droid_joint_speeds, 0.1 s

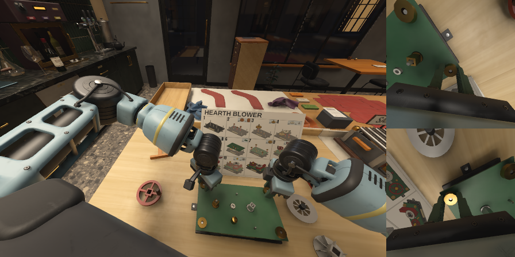R joints 87 34 -70 102 -112 98 152, 485 -155 69, -1 0 -100, -100 -2 1, 28. L joints 121 23 -115 111 87 -67 -124, 421 78 68, 0 0 -100, 52 85 1, 28. Torso joints 422. Base. Camera 185 31 559, 71 27 -65, 36 -93 0

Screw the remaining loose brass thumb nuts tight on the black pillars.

[0.00, 0.00, 0.00, 0.00, 0.00, 0.00, 0.00, 0.60, 0.00, 0.00, 0.00, 0.00, 0.00, 0.00, 0.00, 0.60, 0.000, 0.000, 0.000, 0.00]
